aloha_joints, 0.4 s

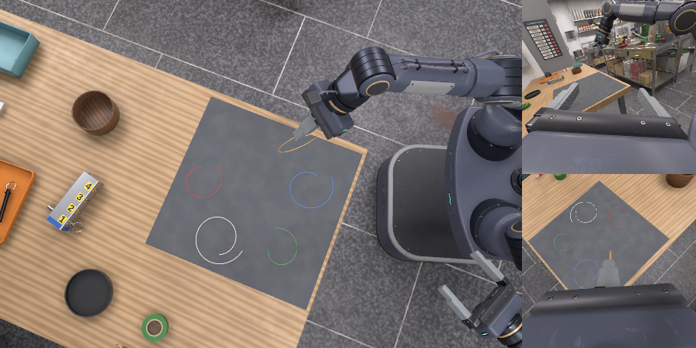R joints -38 52 -48 30 30 76 158, 672 2 200, 50 31 -81, 53 -85 0, 0. L joints 27 -20 -21 120 64 87 47, 321 282 194, 67 -74 -7, -72 -63 -31, 110. Torso joints 335. Base. Camera 742 286 1108, 1 -20 -98, -100 -7 0
[0.475, -0.352, -0.368, 2.098, 1.124, 1.518, 0.823, 1.00, -0.670, 0.911, -0.831, 0.530, 0.522, 1.327, 2.760, 0.00, 0.335, 0.000, 0.000, 0.000]

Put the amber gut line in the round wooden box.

[0.475, -0.352, -0.368, 2.098, 1.124, 1.517, 0.822, 1.00, -0.669, 0.912, -0.831, 0.526, 0.522, 1.329, 2.762, 0.00, 0.335, 0.021, -0.061, 0.104]
